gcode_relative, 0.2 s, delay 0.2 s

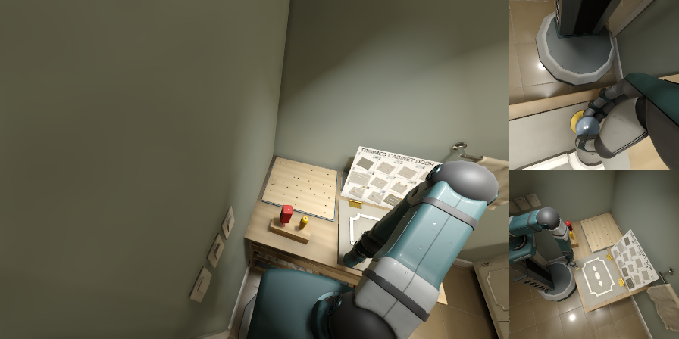R 348 -179 56, 36 -48 -80, -48 64 -60, 23, tips 15 25 124, 24 63 125, 6 64 125. Base. Camera 12 194 967, 60 18 -78, 28 -96 0

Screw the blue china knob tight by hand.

G91 G1 X1.4 Y-0.1 Z-0.4 A-0.1 B0.1 C-23.9 S8.2
M100 (thumb) 0.3 2.8 -1.5
M100 (index) 0.1 -1.4 -0.9
M100 (middle) 0.2 -1.4 -0.5
